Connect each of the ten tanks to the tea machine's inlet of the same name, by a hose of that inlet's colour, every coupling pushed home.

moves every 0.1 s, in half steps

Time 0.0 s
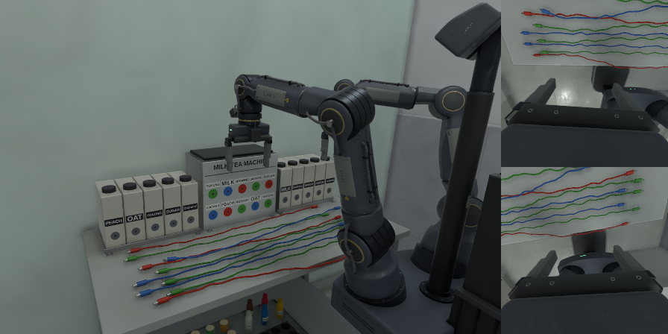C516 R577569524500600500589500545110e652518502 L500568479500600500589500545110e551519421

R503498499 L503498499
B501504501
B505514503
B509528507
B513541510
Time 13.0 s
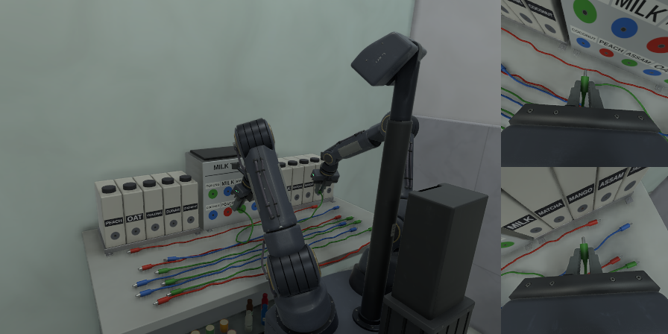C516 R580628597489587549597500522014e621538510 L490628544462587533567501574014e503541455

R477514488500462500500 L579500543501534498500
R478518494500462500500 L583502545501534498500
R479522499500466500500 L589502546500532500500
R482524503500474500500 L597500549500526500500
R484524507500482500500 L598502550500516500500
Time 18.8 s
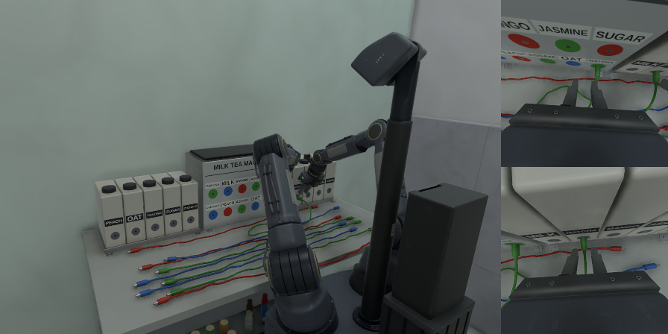C516 R565633610475587543587500550024e617547525 L521626576473586543584500554024e515554479

R528466491500530500500 L429496424500476500500
R533472496501534498500 L432500431498470499500
R536478498501536498500 L434500435498468499500
R537484501500538500500 L438498437500468500500
R537488504500538500500 L439498438500470500500
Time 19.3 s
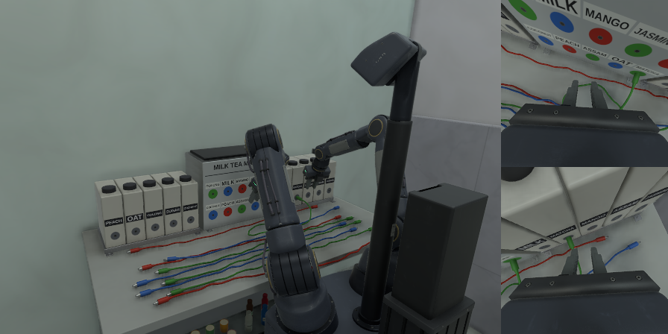C516 R574627610490587549598500520024e614542518 L503626558463586534567500574024e510545467

R539490505500538500500 L439498435500468500500
R539494505500536500500 L439498435500468500500
R538496507501536498500 L440498436500468500500
R538500507501536498500 L440498436498468499500
R538502507500538500500 L439500435498468499500
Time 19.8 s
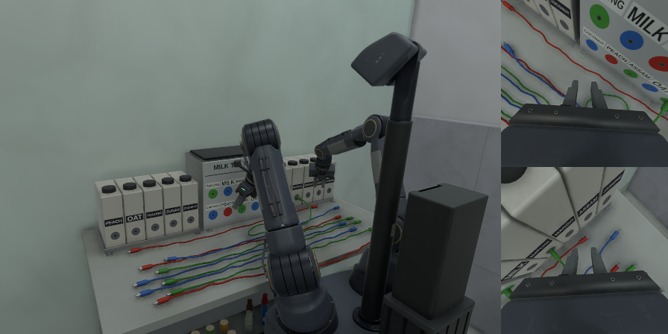C516 R584626612507587550599500486024e609542517 L487625541455586522543500590024e507541458

R538502507500536500500 L440500436499470502500
R538506507500536500500 L442498437499470502500
R538510507500538500500 L440498436500468500500
R535512507500538500500 L440498436500468500500e480496474
R532516505500536500500 L440500436500468500500
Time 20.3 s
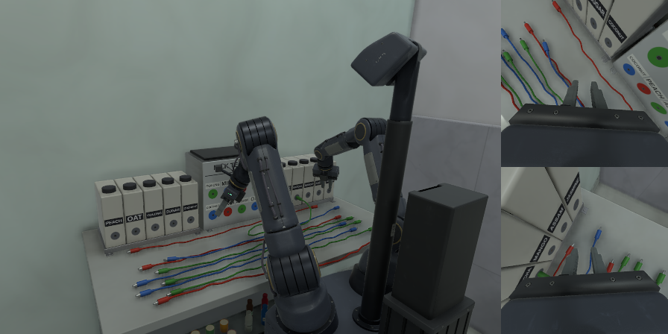C516 R595628614524587544588500452024e602545520 L471626524450586508515500599024e504539450

R530520504501536498500 L442498437500468500500
R529522506501536498500 L443500435500470500500
R525526506500536500500e480528530 L441504434500470500500
R523530505500534500500 L438518437500470500500
R521536503500530500500 L435536437500474500500
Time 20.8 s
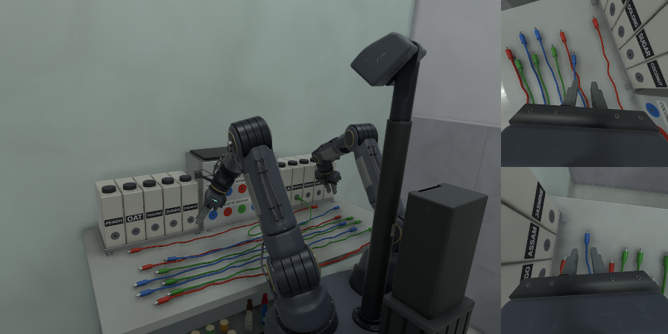C516 R602635616537587533567500426024e596551527 L454627507450586493486500599024e500538445

R519540504500520500500 L439554447500484500500
R513538506502508501500 L450570463500492500500
R510532503502502501500 L466568479
R508524502 L478554489
R504512500 L490530497
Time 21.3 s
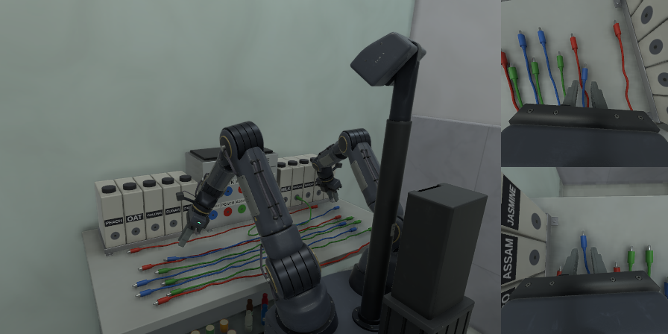C516 R605645618540587530560500420024e594556532 L442644499451587489478500597024e495542450

R503504499
L501500498
hold
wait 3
L503498499
hold
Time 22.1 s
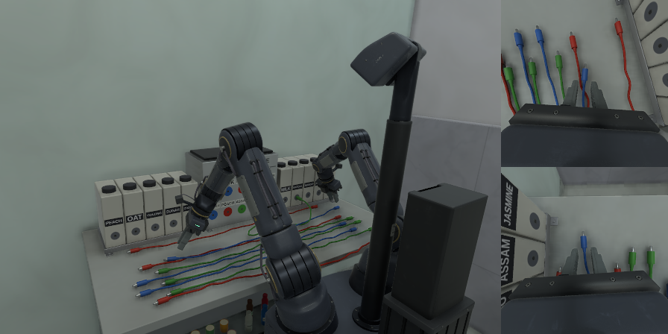C516 R605645618540587530560500420024e594557532 L442645499451587489478500598024e495543451

hold
hold
R505512503 L490510497
R511528509 L480522495
R517544515 L471536494
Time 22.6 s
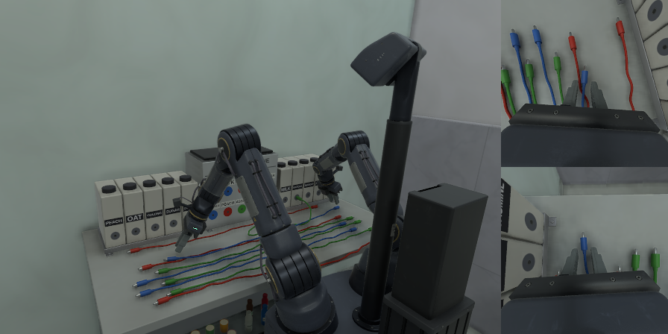C516 R607650619540587530560500420024e593558534 L439649498451587489478500598024e494544452

R518548516500502500500 L469540493
R518540513 L474532493
R512528507500500500500 L483522497
R508514502 L492510505
R503504499 L496502511
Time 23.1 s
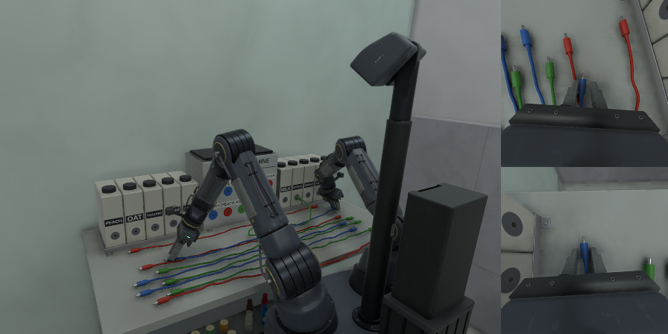C516 R610658622540587529559500420024e593564539 L434655499451587489478500598024e490548457

L498500515
L498500515
L504508509
L508514502
L507512500
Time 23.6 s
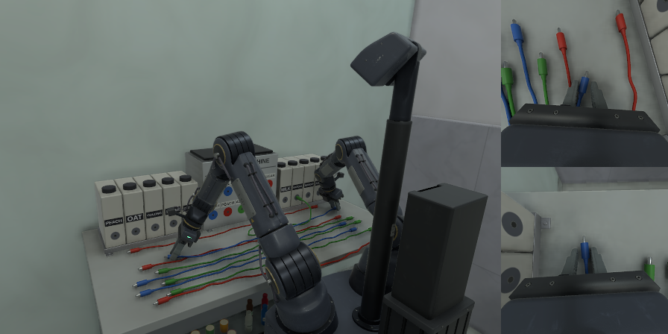C516 R610658622540587530559500420024e593564539 L434658501451587489478500598024e490550460

hold
L500500500
hold
hold
R501500498500500500476 L500500500500500500476
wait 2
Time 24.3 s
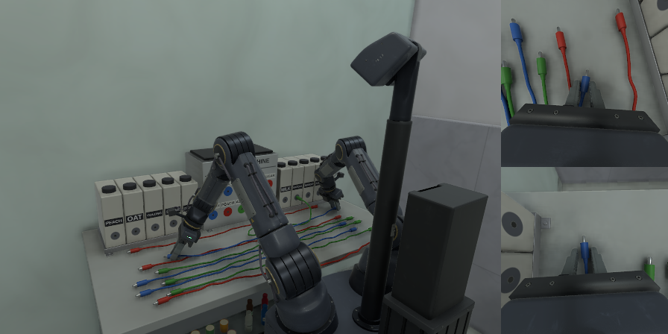C516 R610658622540587530559500420020e593564539 L434658502451586489478500598015e490550461

hold
hold
hold
R500490496 L501496498
R496476491 L503490499
R489450487 L503478502
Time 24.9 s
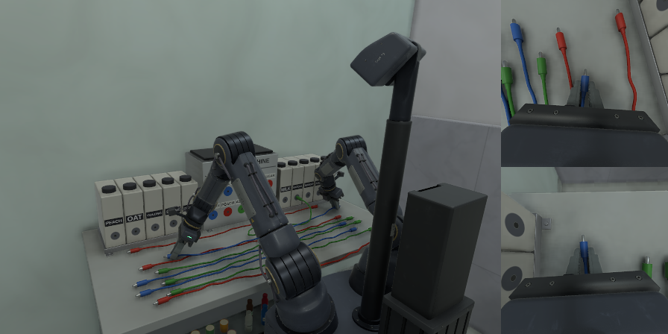C516 R610656621540587529559500419014e593563538 L435657502451586489478500598014e490550460

R483424478 L504468505
R474406470500498500500 L506462506500502500500
R465400465500492500500 L506458506500508500500
R457412463500482500500 L505458508500516500500
R444428457500472500500 L505460510500524500500
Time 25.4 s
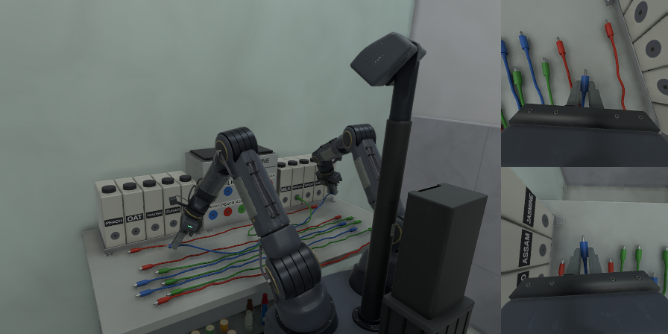C516 R602633614538587533565500424014e596550525 L436647504450586492484500599014e492546455

R434452451498464499500 L505464510500530500500
R429474450498462499500 L504466509500532500500
R424488452500462500500 L505466510500532500500
R422498451500462500500 L508466510500532500500
R424502452499462502500 L508466510500530500500
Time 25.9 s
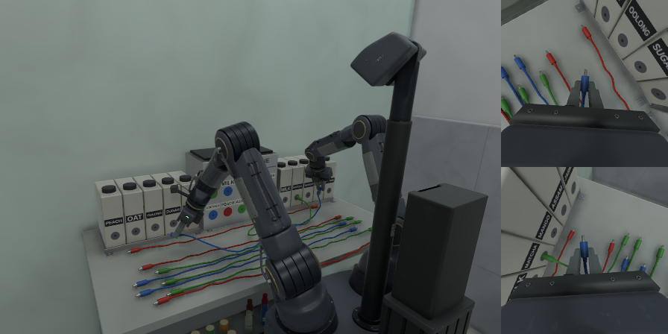C516 R582626601525586543587499450014e599541512 L437638507450587506513500599014e493542445

R422502451499462502500 L511466513500532500500
R425502450500462500500 L513468513500532500500
R425502450500462500500 L515470514500532500500
R423502449499462502500 L518472516501532498500
R425502450499464502500 L523476516501532498500
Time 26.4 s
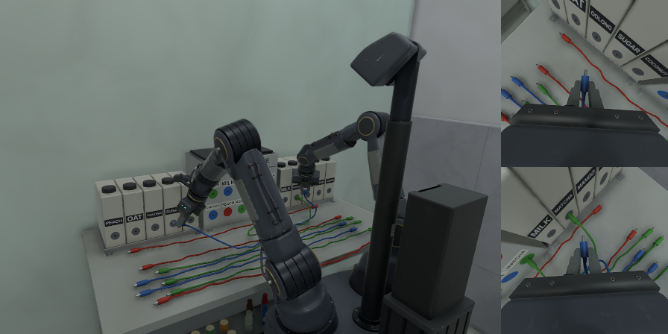C516 R561627588508587549599500484014e600538506 L441630511455587521542500591014e493539436

R423502449500462500500 L526480518502532501500
R423502449500462500500 L530486520502532501500
R422502448499462502500 L531494519500532500500
R422502448499462502500 L534500518500532500500
R424502447499462502500 L533504520500532500500
